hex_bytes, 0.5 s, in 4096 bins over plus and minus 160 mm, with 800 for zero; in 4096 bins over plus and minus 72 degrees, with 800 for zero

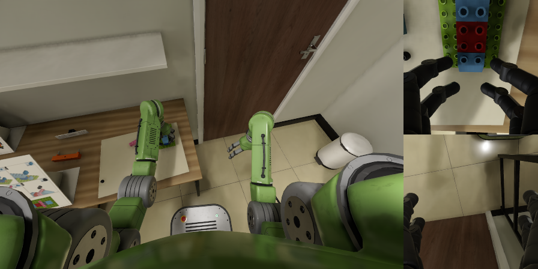R 214 681 307, 0 100 0, -100 0 -9, 126, tips 18 -74 147, 18 74 147, -18 74 147, -18 -74 147. L -203 711 394, 0 100 0, 96 0 26, 46, tips 18 31 146, 18 -30 147, -18 -22 145, -18 22 145. Base. Camera 784, 0 86 52, 100 0 0

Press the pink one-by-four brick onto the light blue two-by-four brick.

8008008008008008000008008008008008008008008008008008008008BE5E86A97FF8005D9B418007BE80780084F80180082280F8007DF80E800800800
